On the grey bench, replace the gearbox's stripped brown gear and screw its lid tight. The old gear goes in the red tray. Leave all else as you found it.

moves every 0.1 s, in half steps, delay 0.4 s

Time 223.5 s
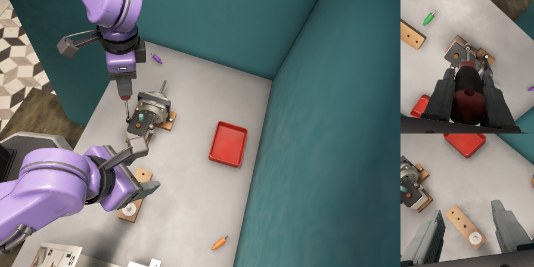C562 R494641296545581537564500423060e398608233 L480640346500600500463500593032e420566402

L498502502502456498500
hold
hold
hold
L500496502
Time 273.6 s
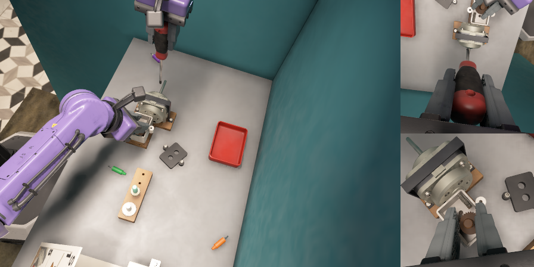C562 R488677342543582537565500424023e420617252 L499622361499600501405499531031e426573401

R500500500
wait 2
R500486500
R500472500
R500454500
R498442500
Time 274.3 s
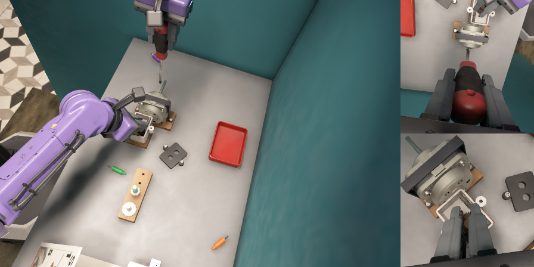C562 R488677342543582537565500424011e420617252 L499622361499600501405499531031e426573401

R500418500
R506400500
R538404499502508496500
R576426497504518494500
R610460496504526492500
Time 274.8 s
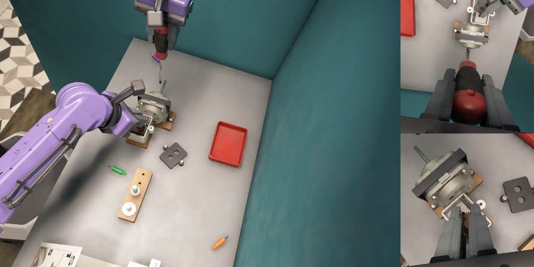C562 R488667342543582537565500424011e419613251 L499622361499600501405499531031e426573401

R630480493506532490500
R638492493506534488500
R640496493505534486500
R638498491505534486500 L498498500
R638498491505534486500
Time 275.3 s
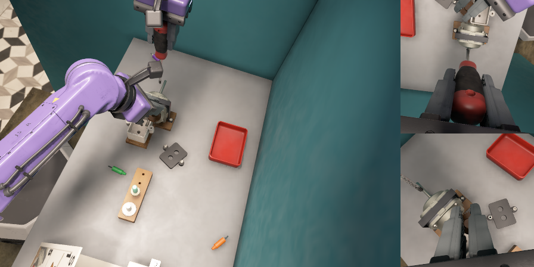C562 R503653342550580533555500417011e423607258 L499622361500600501405499531031e426573401

R636500491506534488500
R632500491504534488500
R612500492504528490500
R586500495502522490500
R550498496502514492500
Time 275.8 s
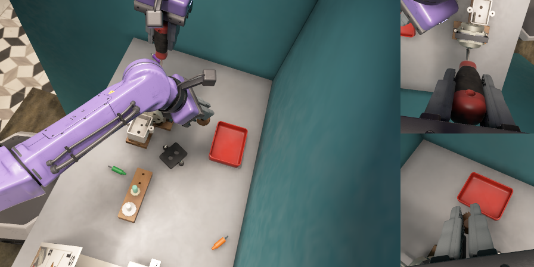C562 R533653340564574522533500406011e432610276 L499621361500600501405499531031e426573401

R524500497
hold
hold
hold
R496528500
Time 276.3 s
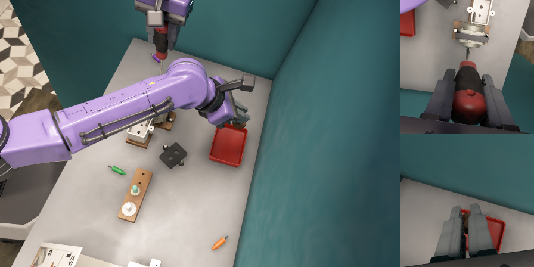C562 R550653338570570514519500402011e435614295 L499622362499600501405499531031e426573401

R492558500
R490596498
R488616496
R490618496
R492604498
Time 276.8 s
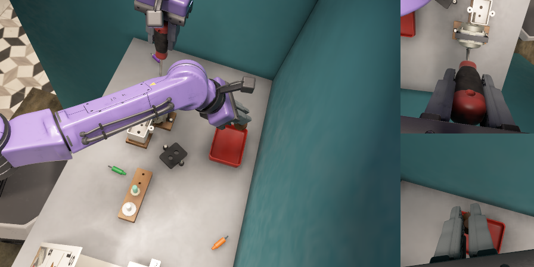C562 R550655338570570514519500402011e435615295 L499621362499600501405499531031e426573401

R496576500
R498548502
R498522500
hold
R500502500
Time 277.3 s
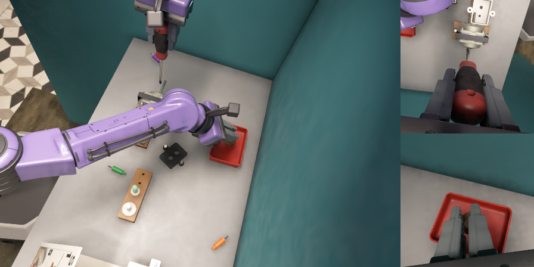C562 R548679338570570514519500402011e434626294 L499622361499600501405499531031e426573401

R500500500
hold
R500500500500500500515
hold
hold
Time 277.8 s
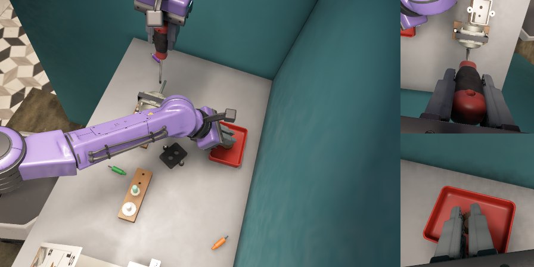C562 R548682338571570514519500402011e434628296 L499621361499600501405499531031e426573401

hold
R498496500
R500474500
R500446500
R500414500
